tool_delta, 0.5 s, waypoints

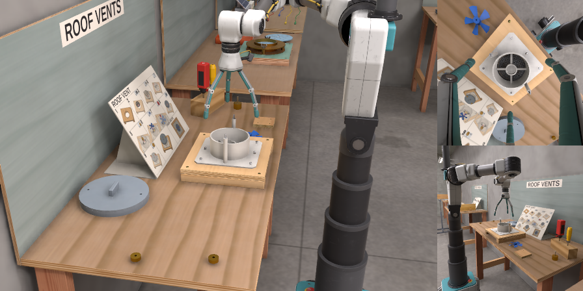R 40 641 1609, 0 100 0, 7 0 -100, 175, tips 0 -96 199, 84 48 200, -83 48 200. Base. Camera 850, 0 43 90, 100 0 0

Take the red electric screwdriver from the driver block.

R500498500499499500500t500500500i500500500m500500500 B577429497
